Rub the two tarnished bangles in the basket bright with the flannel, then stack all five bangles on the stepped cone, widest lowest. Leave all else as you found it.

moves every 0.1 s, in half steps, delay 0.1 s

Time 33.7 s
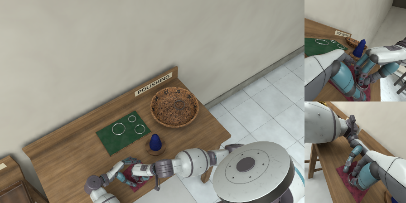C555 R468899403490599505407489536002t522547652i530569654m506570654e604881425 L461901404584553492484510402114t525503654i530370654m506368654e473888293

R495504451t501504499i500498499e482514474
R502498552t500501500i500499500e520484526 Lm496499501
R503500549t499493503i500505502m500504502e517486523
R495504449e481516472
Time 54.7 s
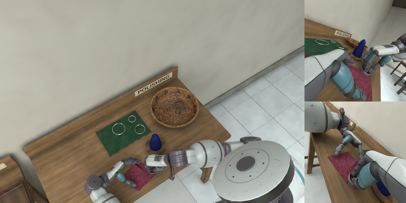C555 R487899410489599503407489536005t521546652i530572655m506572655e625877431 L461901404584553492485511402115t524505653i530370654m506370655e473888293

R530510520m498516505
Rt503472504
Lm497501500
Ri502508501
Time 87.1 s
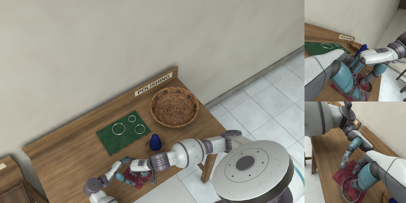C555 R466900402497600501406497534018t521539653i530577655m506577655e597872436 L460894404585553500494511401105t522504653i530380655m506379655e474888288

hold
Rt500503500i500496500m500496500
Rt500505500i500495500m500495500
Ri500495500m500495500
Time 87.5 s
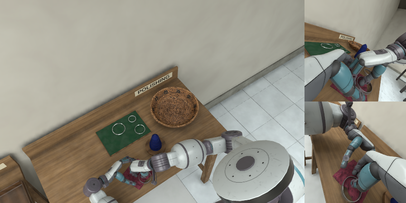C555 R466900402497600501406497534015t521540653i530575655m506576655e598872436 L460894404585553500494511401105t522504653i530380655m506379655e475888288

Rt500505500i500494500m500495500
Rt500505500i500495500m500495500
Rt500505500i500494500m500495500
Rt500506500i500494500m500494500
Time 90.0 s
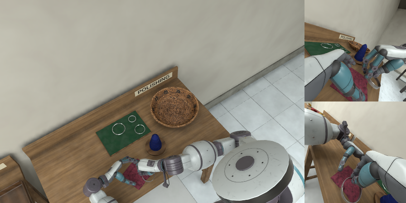C555 R472888401475597509409474533000t520548654i530563655m505562654e610873437 L460894404585553500494511401105t522504653i530380655m506379655e474888288

hold
hold
hold
R499500504500494500500 L514510504500494500500
R498500506500488500500 L525518507500488500500
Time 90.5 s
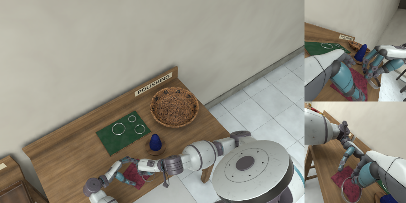C555 R472889400476597508409474532000t520548654i530563655m505562654e610873436 L460895404585553501494511401105t522504653i530380655m506379655e474888288

R499500510500482500500 L527522507502488501500
R501498513500476500500 L517520505502492501500
R498500516500470500500 L512522503
R498500516500470500500 L505522503
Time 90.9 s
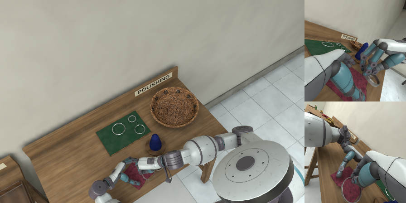C555 R471889402475597505405474518000t520548654i530563655m505562654e613869442 L465899405584553507501511401105t522504653i530380655m506379655e481891285

R498500516498472499500
R498500514498476501500 L501506498t498502500i500498500m500498500
R499498510498484501500e507468527 L501506498500498500500t496503500i500497500m500496500
R500500506500490500500 Li500499500m499497500
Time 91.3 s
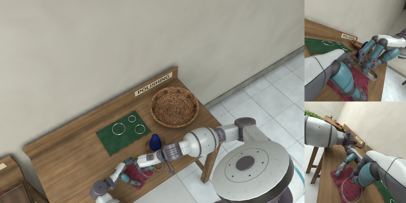C555 R471889405474597500403474500000t520548654i530563655m505562654e615860449 L465901406584553507502511401106t525504654i530378655m506379655e481891285

R499500502500494500500 L502504501498500499500t495507499i500497500m499494500
R498500499 Lt494506498i500498500m499496500
L501504498t494509497i500495499m499492500
L501504498500498500500t494510496i500495499m498491499
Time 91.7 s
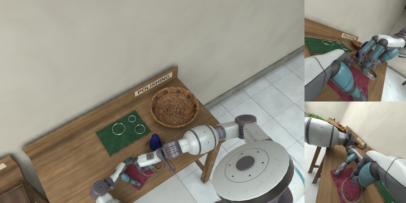C555 R471889406474597499404474496000t520548654i530563655m505562654e616857452 L465901406585553507502510401114t524509653i530375655m507374655e481891285

Lt494510496m498492499
Lt494508496m498495499
L498506499t494506497
L498508499t494502498m499499500
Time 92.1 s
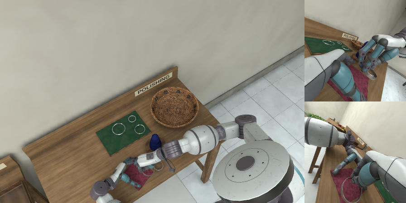C555 R471889406474597499404474497000t520548654i530563655m505562654e616857452 L465901406585553508503510401119t523517650i530370653m505366654e482892285

L500510500t494500499m499500501
L501512498t495497501m499501501
Lt497496501m499502501
Lt491495501
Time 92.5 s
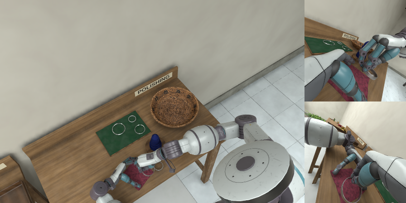C555 R471889406474597499404474497000t520548654i530563655m505562654e616857452 L465901405585553508503510401119t525516651i530370653m507365654e482892285

L502510501t492495500m497504500
Lt489492501m497505501
Lt488491501m496505501
Lt488489502m496506501
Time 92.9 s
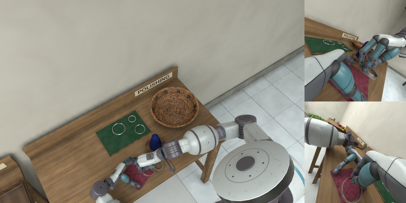C555 R471889405474597499404474497000t520548654i530563655m505562654e616857452 L465901405585553507503510401119t525516650i530370653m507365654e481891285

Lt488490501m496507501
Lt488491501m496508501
Lt487492500m496509501
hold
Lt488493500m496509501
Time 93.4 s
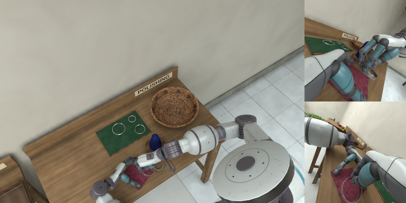C555 R471889405474597499404474497000t520548654i530563655m505562654e616857452 L465901406585553507503510401119t524513651i530370653m506367654e481891285

hold
Lt489495500m497509502
hold
Lt490496500
hold
Lt491496499m496508501
hold
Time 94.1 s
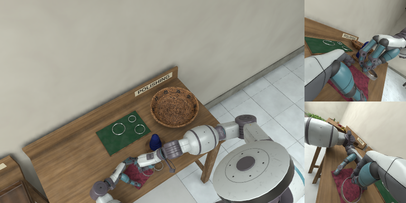C555 R471889406474597499404474497000t520548654i530563655m505562654e616857452 L465901406585553508503510401119t524512652i530370653m506369654e482892285

hold
Lt495496500
Lt497496501
Lt498497500
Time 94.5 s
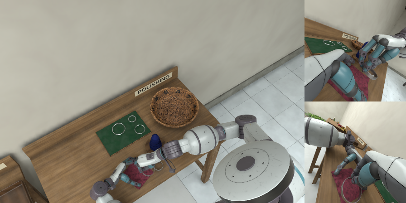C555 R471889406474597499404474497000t520548654i530563655m505562654e616857452 L465901406585553508503511401119t525511651i530370653m506370654e482892285

L502512499498500501500t496497500m496508501
L502512499t493497500
hold
R496506501499500496500
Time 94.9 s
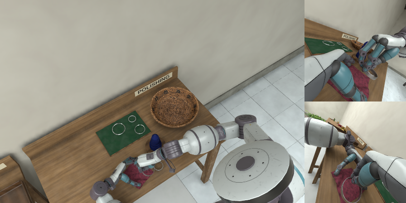C555 R471888406474597499404474497000t520548654i530563655m505562654e616857452 L465901406584553508503511401119t525511651i530370653m506370654e482892285

R485514500499500487500 L501516498
R475522500501500482500
R469530500500500475500
R471536499500500475500
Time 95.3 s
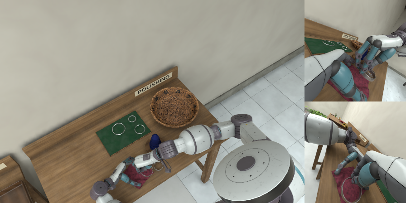C555 R468892405483599499401483497000t520548654i530563655m505562654e610856453 L465901406584553508503511401119t526510651i530370653m506370654e482892285

R477532500501500480500
R486530498501500488500 Lt492497500
R492526500502500494500 Lm495507501
R498522501t503521493i499486495m501494497
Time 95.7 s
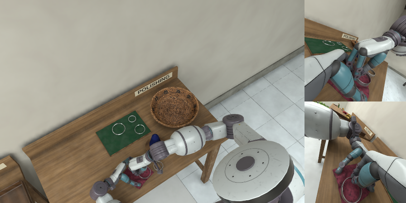C555 R465899405496600500400496497000t520548654i530563655m505562654e599856452 L465901406585553508503511401119t526510651i530370653m506370654e482892285

R498510501t500499500i500499500m500499500 Lt491497500
Ri500501500m500501500 Lm495507502
L502516499
Rt500500499i500503500m500501499
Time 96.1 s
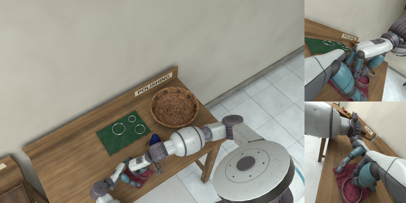C555 R464900405496600500400496497000t520545654i530563655m504563655e598856451 L465901406584553508503511401119t526510651i530370653m506370655e482892285

Rm500501499
Rt501497499i500511501m500505499
Rt501493499i500515499m500511500
Rt502490499i500513496m501513500 Lt490497500m494506500
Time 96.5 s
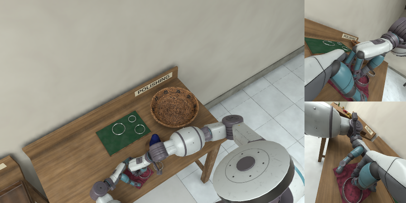C555 R464901405496600500400496497002t520545653i530567656m504567654e598856451 L465901406584553509503511401119t526510651i530370653m506370655e482892285

Rt502489500i500511498m501508501
Ri500504501
Rt501494500i500500502
Rt501496501
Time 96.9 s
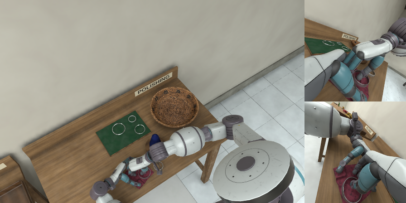C555 R464901405496600500400496497022t522536652i530579654m505577655e598856451 L465901406584553508503511401119t525510651i530370653m506370654e482892285

Rt500497501
Rt500499502
hold
Rt500500501
Rt500500501
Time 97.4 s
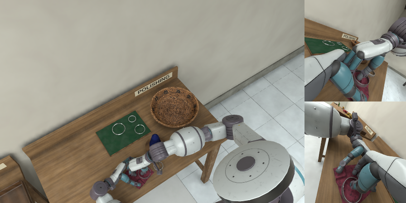C555 R464900405497600500400497497021t522535654i530577654m505577655e598856451 L465901406584553508503511401119t525510652i530370653m506370654e482892285

Rt500501500
hold
Rt499501500
Rt499501500
R498506501t499502500 Lt490497500m495506501
hold
R498496501
R498480501t500502499
R503472503 Lm494506502
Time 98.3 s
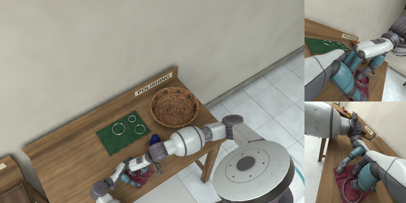C555 R465899405497600500400497497019t521537654i530577654m505577655e598856451 L465901406584553508503511401119t525510652i530370653m506370654e482892285

R514476502499500502500t500502500
R531490500e532492511
R548500500499500502500e549494511 Le507504504
R543510501t500501500
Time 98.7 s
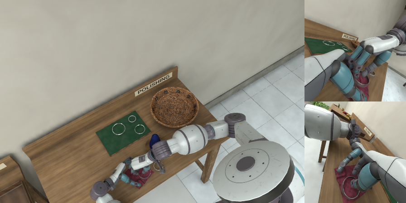C555 R469895405495600500400495497017t521539653i530577654m505577655e601854453 L465901406584553509503511401119t525509652i530370653m506370655e482892285

R522516502 Lm495506500
R502518501
R496524501 Lm495505500
R498524501
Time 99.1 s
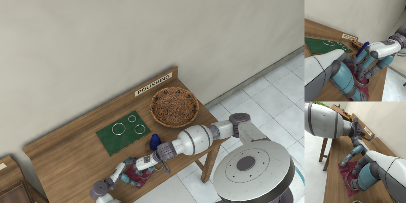C555 R474898405495600500400495497017t521540653i530576654m505577655e607855453 L465901406584553508503511401119t525510652i530370653m506370655e482892286

R499520502
R499514502
hold
hold
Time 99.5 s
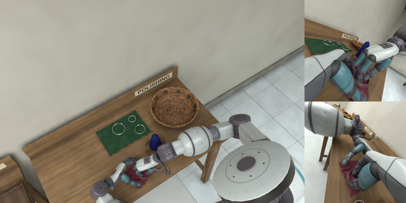C555 R474900405495600500400495496014t521541653i530576654m506575654e608856452 L465901406584553508503511401119t525510652i530370653m506370654e482892286

Rt500498500
Rm501503501
Rt501498500
hold
Rt501497500
Rt500497501m500504501
R498506501
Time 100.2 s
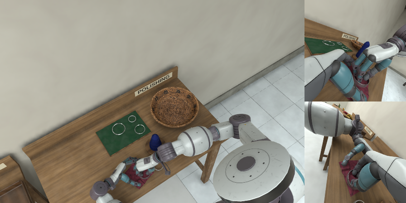C555 R474901405494600501400495497015t521541653i530576654m506575654e608856452 L465901406584553508503511401119t525510652i530370653m506370654e482892286

R498498501t501500500i500499500m499502501 L501516498
R496492501 L501514498
R493494502t500498500i500502500m500503501
R489498501t500495500i500505500m500504500
R487502501t499494501i500506501m500505500
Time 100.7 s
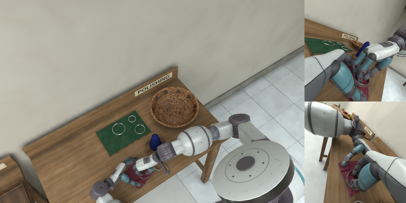C555 R473899405495600500400495497016t522540653i530576654m506577655e607856453 L465901406584553508503511401119t525510652i530370653m506370654e482892286

R485504500
R490506499
R492508512t500496500i500503500m500503500
R494508538 Lt492498499m496506501
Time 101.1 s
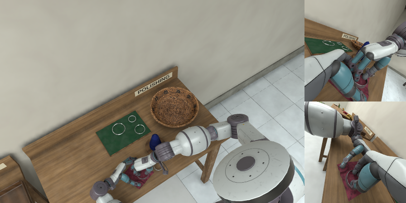C555 R471899405495600500400495497022t521537653i529579655m506580654e605856452 L465901406584553508503511401119t524509652i530370653m505370654e482892286

R496508524t500495501i501504500m500503501
R503506457t500494501m500503501
R504506445i501504501m499504502e489518487 Lt492498500
R498506516t500493501e504490507
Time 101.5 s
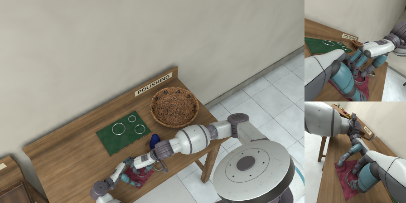C555 R471899405495600500400495496023t521537653i530580654m506580654e605856452 L465901406584553508503511401119t524510651i530370653m506370654e482892286

R495508550t500492501e512480516
R502508486498500499500t499491502i500505501m499504502 Lt492499500
R504508454t499491502
R498508516t499490502m500505502 Lm496504501
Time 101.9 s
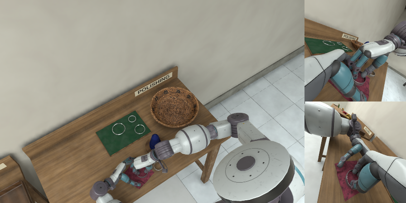C555 R471899403494600500400494496023t521537652i530581654m506581654e604857452 L465901406584553508503511401119t524510651i530370653m506371654e483892286

R495508548t500490502 Lm496504501
R502508486t500489502
R504508455m499506502 Lm496504501
R498508516t500489502i501505502
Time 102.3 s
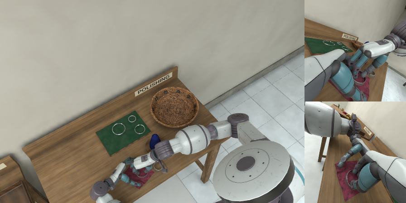C555 R471899405494600500400494496024t521537653i530581654m506580654e605856452 L465901406584553508503511401119t524509652i530370653m506371655e482892286

R495508548t501488502
R502508486i501506502m499507502e497502497 Lm496504501
R506510456t501487501i501506501e489514489 Lm496503501
R500510516m499508502e504494507
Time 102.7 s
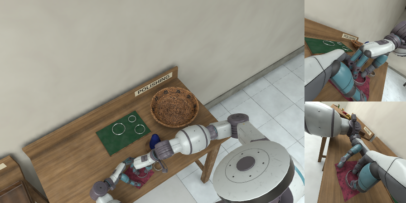C555 R470899405494600500400494496024t521537653i530581655m506580654e605856452 L465901406584553508503511401118t524509652i530370653m506371655e483892285

R496510546t501486501
R502508486i500507501 Lm496503500
R504508455t501485502m499509503
R499508518 Lm496501500
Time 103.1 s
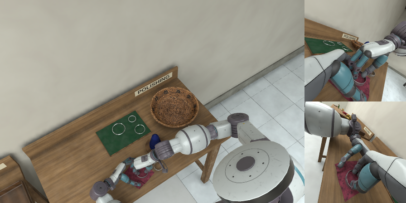C555 R471899405494600500400494496024t521536652i530581655m506580654e605856453 L465901406584553508503511401118t524509652i530370653m506371655e482892285

R495508548t501484503m500510503
R502508486i501508501
R504508455t501483503m500511503
R498508516t501483502e504490507 L502514499
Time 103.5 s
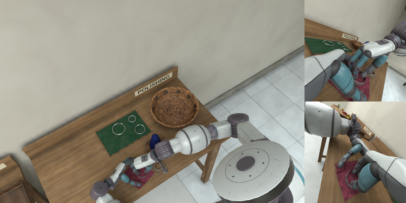C555 R471899405494600500400494496024t521536653i530581655m506580654e605856452 L465901406584553508503510401118t524509652i530370653m506371654e482892286

R495510548m499511503 Lm496501500
R501510488t501482502m499512503
R506508456i500508501
R500508516t501481501 Lm496500501
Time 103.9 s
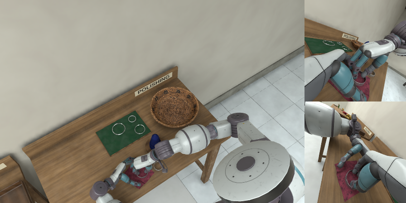C555 R471899403494600499400494496024t521536653i530581654m506580654e604857452 L465901406584553508503510401119t524510652i530370653m506372654e482892286

R496510546m498513503 Lm496500501
R502510486t501480501 Lm496501501
R504508455t501480502
R498508516t501494502i500503501m500505502e504492507
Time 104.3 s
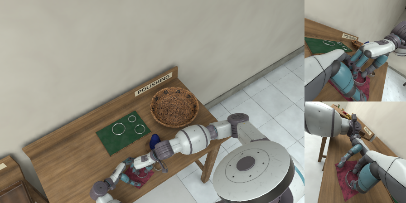C555 R471899405494600500400494496024t521536652i529582654m506580654e605856452 L465901406584553508503510401118t524509652i530370653m506371655e482892285

R495508548t501505499i500497499m500499500e510480517 Lm495499500
R501508488t502513497i500492498m500497499e497504497 Lt493500499m496500500
R504508455t501513497i500491498
R497504518t501507498i500496499
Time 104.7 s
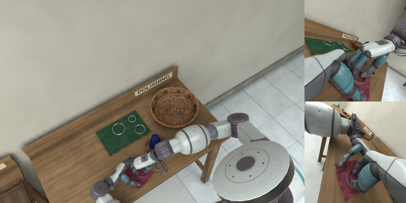C555 R471900405494600500400494496018t522540651i529579653m506579654e605856453 L465901406584553508503511401119t524509652i530370653m506371655e482892285

R494500561t499488503i500507502m500504501
R501502521m500505502
R502504476m500505502
R501504473t499491502m500505502 Lm495498500
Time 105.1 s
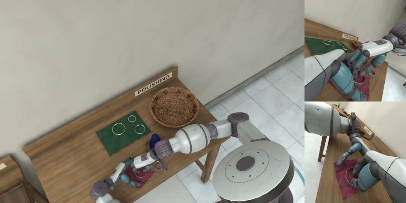C555 R470900408495600500400495496018t522541652i529580654m506578653e605855453 L465901406584553508503511401119t524509651i530370653m506371655e482892286

Rt500492502m500505502
Rt500492502m499505502
Rt500492501m499506502
Rt501491501i501501501
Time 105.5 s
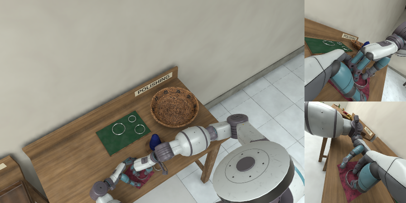C555 R471899405495600500400495496022t521537653i529581654m506579654e605856452 L465901405584553508503511401118t524508652i530370653m506370655e482892286

Rm500507502
R499506504t501490502i501502501
R499506527m500508503
R497508543t501489502m499508503 Lm495498500
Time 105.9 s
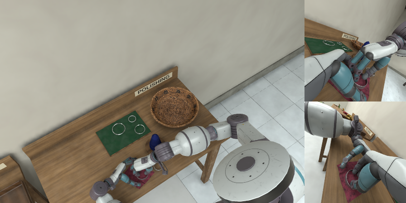C555 R470899406495600500400495496023t521537653i530580655m506579654e605855453 L465901405584553508503511401118t524508652i530370653m506370655e482892286

R502508494m499509503
R505508435t500488502i500503501e484522481
R500508475t501487502i500504500m499510503e493508494
R495508550e512482516
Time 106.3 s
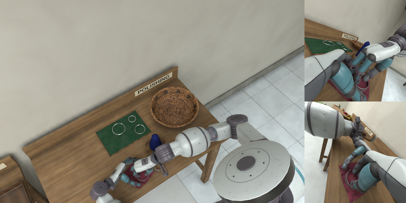C555 R471899402494600501400494496023t521537653i530580655m506580654e604856452 L465901405584553508503511401118t524508652i530370653m506369655e482892286

R499508527t501486502m499511503
R504508454i500505501
R500508475t501485502m499512503 L502514499498500499500
R495508548 Lm495498499
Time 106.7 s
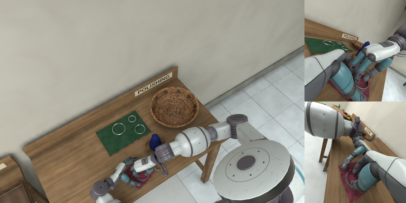C555 R471899401494600500400494496023t521537653i530581654m506580654e604856452 L465901406584553508503511401119t524509651i530370653m506370655e482892286

R499508529t502484502m499512503
R506508456i500505501m499513503e489516487 Lm496501500
R502508476t502483502e495506497 Lm496500500
R496508546t502482502m499513504 L501514498
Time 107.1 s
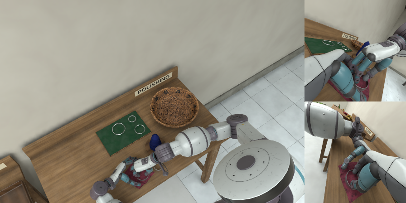C555 R471899401494600500400494496023t521537653i530581654m506580654e604856452 L465901406585553508503510401119t524509651i530370653m505369654e482892286

R497508526i501505502m499514504 Lm496501500
R504508455t502481502i501506502 Lm496502501
R502508478 Lm496501501
R495508548t503480502i501506501m499515504
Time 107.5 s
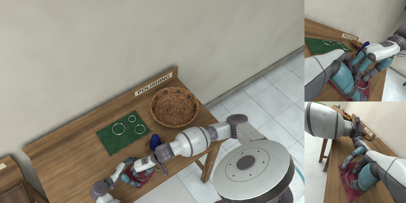C555 R471899401494600500400494496023t521537653i530581655m506580654e604856452 L465901406585553508503511401119t524510651i530370653m506370654e482892286

R497508526t503479502e506490508 Lm496501501
R504508454e487514486
R502508476t503478502m498515504e493508494 Lm496501501
R495508548i501507501m498516504e513484514
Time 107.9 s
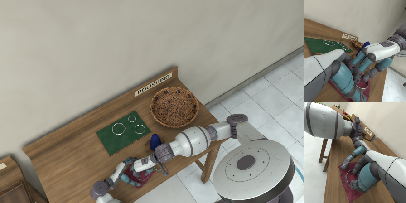C555 R471899401494600500400494496024t521537652i530581655m506580654e604856452 L465901406584553508503511401119t524509651i530370653m506370655e482892286

R497508526t503477503e507492506
R504508454e488518484 Lt492500500m496503500
R502508476t503476503m498517504
R495508548t503475502
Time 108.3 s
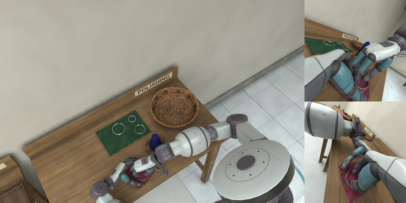C555 R471899402494600500400494496024t521537653i530581654m506580654e604856452 L465901405585553508503511401119t524508652i530370653m506369654e482892286

R497508526t503475502
R504508454t503474502i501508501m498518504
R502508478t504474502
R495508548t504473502m498519504e512480516
